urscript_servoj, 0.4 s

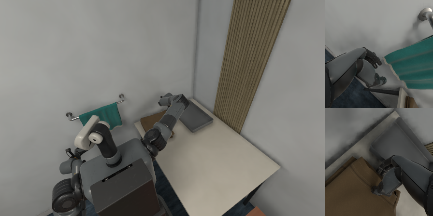R joints 79 85 -113 79 100 -56 94, 527 -574 44, -3 44 -90, 3 -90 -44, 46, tips 17 15 124, 26 78 125, 6 78 124, -15 78 121. L joints -17 18 -14 140 21 -56 98, 496 137 162, 43 -87 -24, -75 -49 44, 40, tips 17 -19 124, 26 -75 125, 6 -75 125, -15 -76 121. Torso joints 558. Base. Camera -384 -29 1034, 68 -36 -64, -52 -85 -8
servoj([1.3839, 1.4888, -1.9761, 1.3790, 1.7467, -0.9764, 1.6474]) # right
rq_move(132) # right
set_thumb([0.017, 0.015, 0.124]) # right
set_index([0.026, 0.078, 0.125]) # right
set_middle([0.006, 0.078, 0.124]) # right
set_ring([-0.015, 0.078, 0.121]) # right
servoj([-0.3009, 0.3124, -0.2427, 2.4496, 0.3658, -0.9743, 1.7027]) # left
rq_move(149) # left
set_thumb([0.017, -0.019, 0.124]) # left
set_index([0.026, -0.075, 0.125]) # left
set_middle([0.006, -0.075, 0.125]) # left
set_ring([-0.015, -0.076, 0.121]) # left
set_torso([0.558])
set_base([0.000, 0.000, 0.0000])

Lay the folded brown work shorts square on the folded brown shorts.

servoj([1.3907, 1.4946, -1.9738, 1.4083, 1.7345, -0.9808, 1.6738]) # right
set_index([0.026, 0.079, 0.125]) # right
rq_move(148) # left
set_thumb([0.017, -0.018, 0.124]) # left
set_ring([-0.016, -0.076, 0.121]) # left
set_base([0.000, 0.000, 0.0004])
